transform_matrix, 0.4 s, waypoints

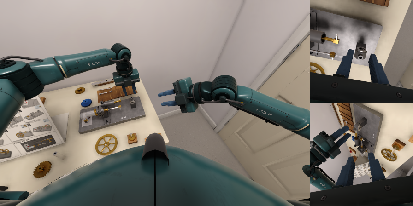R 415 -33 216, 33 75 -57, -56 -33 -76, 29. L 542 130 128, 0 0 -100, 32 -95 0, 33. Base. Head 0 50. Camera 106 0 561, 64 0 -77, 0 -100 0
right matrix: 0.763 -0.556 0.330 0.415 -0.567 -0.330 0.755 -0.033 -0.310 -0.763 -0.567 0.216; gripper: 0.029
left matrix: 0.949 0.316 0.003 0.542 0.316 -0.949 0.000 0.130 0.003 0.001 -1.000 0.128; gripper: 0.033
base: 0.000 0.000 0.000
head: 0.001 0.874

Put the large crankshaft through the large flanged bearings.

right matrix: 0.765 -0.553 0.329 0.415 -0.565 -0.333 0.755 -0.074 -0.308 -0.763 -0.568 0.241
left matrix: 0.948 0.317 -0.005 0.447 0.317 -0.948 -0.005 0.119 -0.007 0.003 -1.000 0.152; gripper: 0.030
head: 0.014 0.868
